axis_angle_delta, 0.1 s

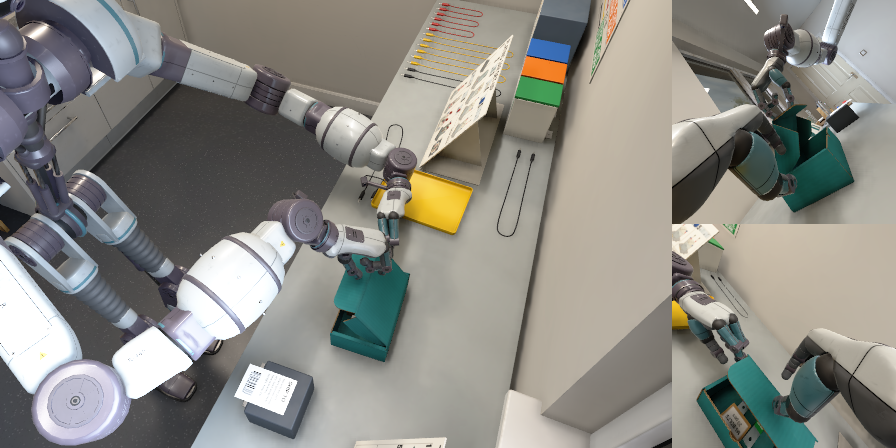R 729 93 973, 17 1 -99, 89 43 16, 18, tips 21 32 153, 22 86 155, 9 55 93. L 738 223 874, 28 -70 -66, -9 66 -74, 23, tips 21 -27 153, 22 -88 154, 9 -54 93. Base. Camera 890 -460 1878, -24 56 -79, 92 38 -1

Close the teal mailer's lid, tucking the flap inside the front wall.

right position: -1.6 -0.1 -1.9; rotation: 0.02 1.00 -0.02 1.1; gripper: 2.0; thumb: 0.0 -0.1 0.1; index: 0.0 0.0 0.0; middle: 0.0 0.0 -0.1
left position: -0.6 -0.1 -1.0; rotation: -0.22 0.93 -0.28 0.1; thumb: 0.0 0.0 0.0; index: 0.0 0.0 0.0; middle: 0.0 0.0 0.0
base: 0.0 0.0 0.0
